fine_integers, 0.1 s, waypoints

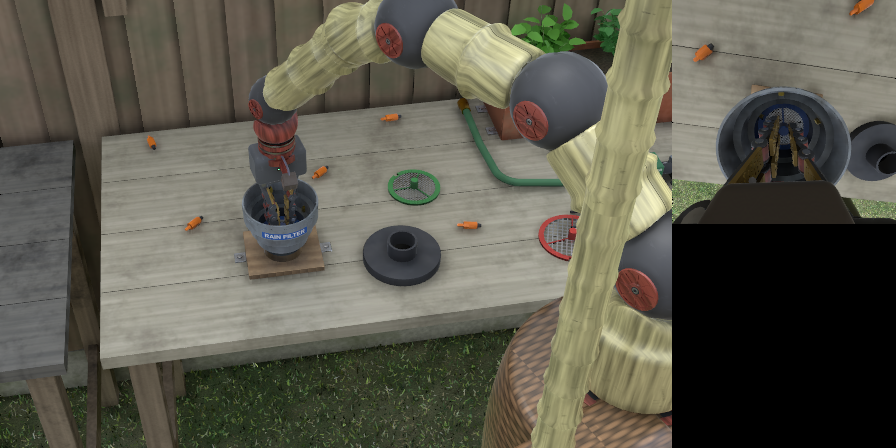R 733 164 78, 0 0 -100, -17 -99 0, 14. Camera -470 724 1316, 64 -36 -68, -49 -87 -1
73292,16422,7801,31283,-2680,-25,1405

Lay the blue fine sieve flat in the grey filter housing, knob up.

73272,16413,7684,31286,-2818,16,2799
